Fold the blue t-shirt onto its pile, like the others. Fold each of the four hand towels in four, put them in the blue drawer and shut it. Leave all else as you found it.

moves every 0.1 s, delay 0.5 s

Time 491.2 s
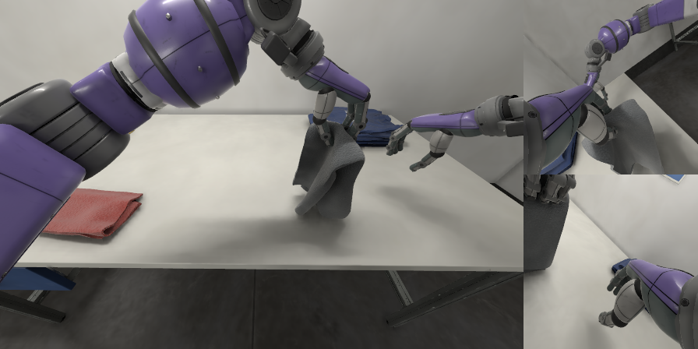C540 R586561337494599513459486590044t515517624i521576625m504576626r487576622e624526240 L534541322513599500401513501009t515462622i521437626m504438625r487441622e442525299 E500540

L486507499
L484506499
L484505499500500499500e483503495
L483505500
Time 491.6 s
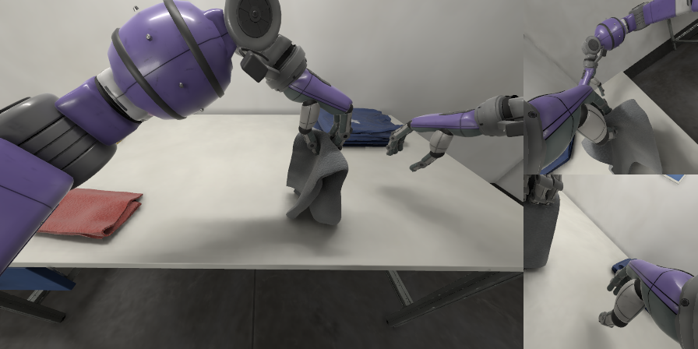C540 R586561337494599513459486590044t515517624i521576625m504576626r487576622e624526240 L528546321513599500401513501009t515462622i521437626m504438625r487441622e435530297 E500540

L483505500
L483505500499500499500
L483505499
L483504500
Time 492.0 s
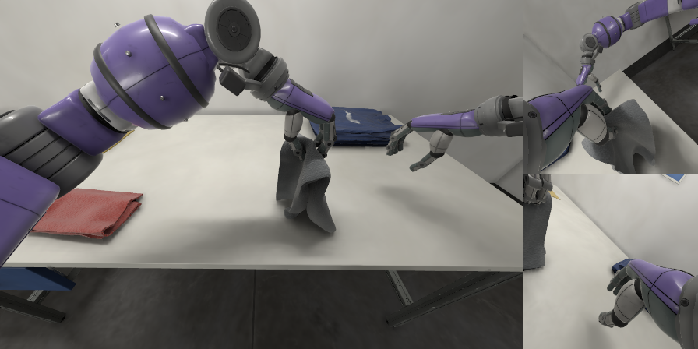C540 R586561337494599513459486590044t515517624i521576625m504576626r487576622e624526240 L521549320514599500401514501009t515462622i521437626m504438625r487441622e428532296 E500540

L484505500
L484505499500500499500
L483505499
L483505500
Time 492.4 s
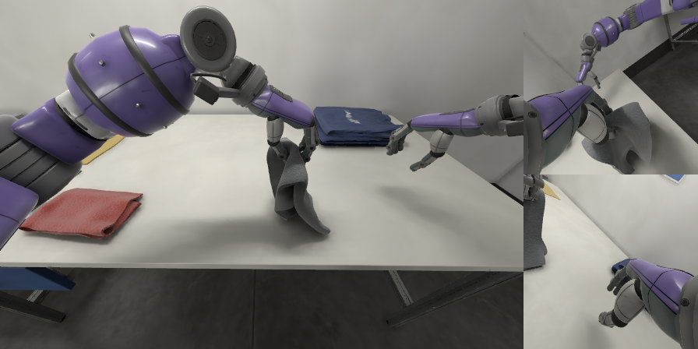C540 R586561337494599513459486590044t515517624i521576625m504576626r487576622e624526240 L514551320515599499401515500009t515461622i521437626m504438625r487441622e422534293 E500540

L483505500
L483505500500500499500
L484505499
L483506499500500498500t502484494e484503489
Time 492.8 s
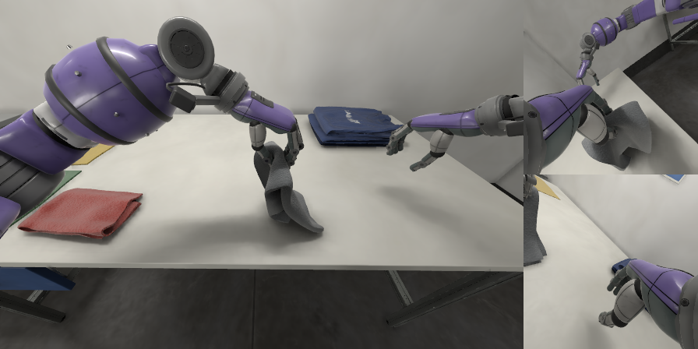C540 R586561337494599513459486590044t515517624i521576625m504576626r487576622e624526240 L507553320516599500401516501009t515461622i521437626m504438625r487441622e416537290 E500540

L483506500
L483507500500500498500i499514495
L483507500500500498500
L483507500500500498500
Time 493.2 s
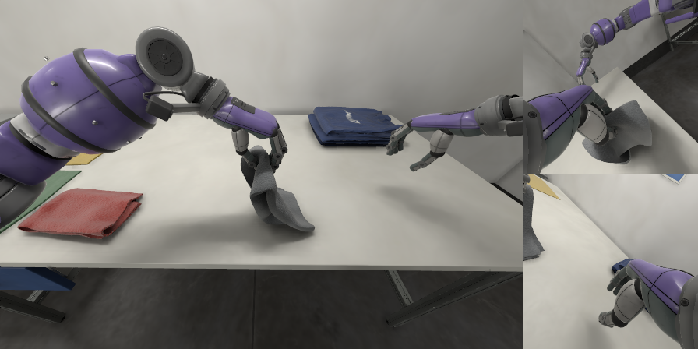C540 R586561337494599513459486590044t515517624i521576625m504576626r487576622e624526240 L500555320517599500401517501009t515461622i521437626m504438625r487441622e410539287 E500540

L483507500499500498500
L484506499499500498500
L483507500500500498500
L483507500500500498500
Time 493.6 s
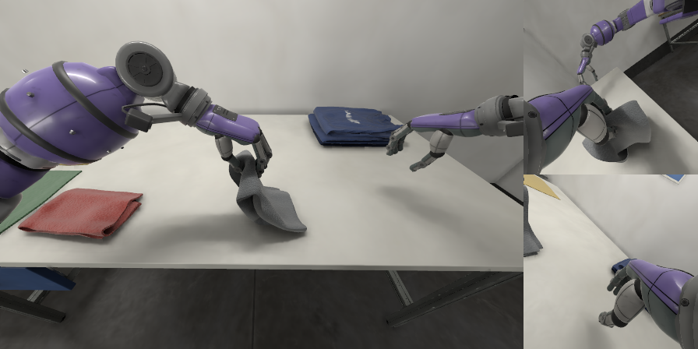C540 R586561337494599513459486590044t515517624i521576625m504576626r487576622e624526240 L494558320520598500402520501009t515461622i521437626m504438625r487441622e406541283 E500540

L483507499500500498500
L483507500500500498500
L483507500500500498500
L483508500500500497500
